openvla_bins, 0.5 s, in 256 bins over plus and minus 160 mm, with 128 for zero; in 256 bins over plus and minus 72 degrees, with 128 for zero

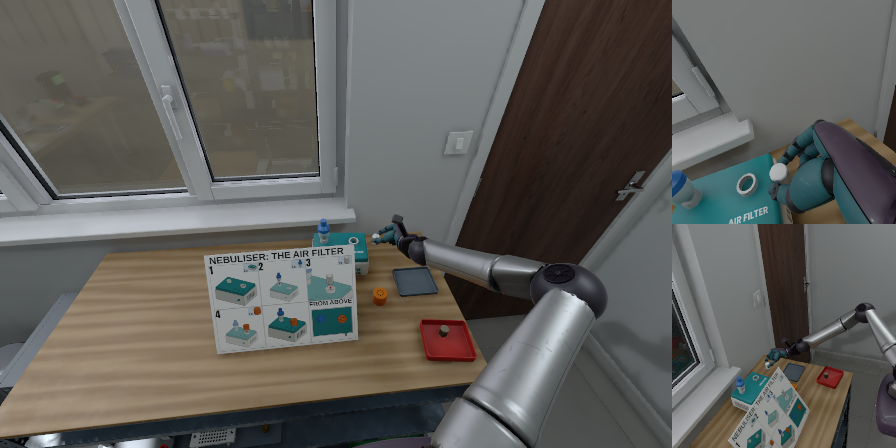R 143 44 1005, -69 22 69, 49 -56 67, 11, tips 15 28 125, 16 62 125, 7 45 63, -10 42 56, -22 41 51. Base. Camera 1694, 0 -77 -64

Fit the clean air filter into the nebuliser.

118 132 139 129 125 125 0 128 128 128 128 128 128 128 128 128 128 128 128 128 128 128 128 128 128
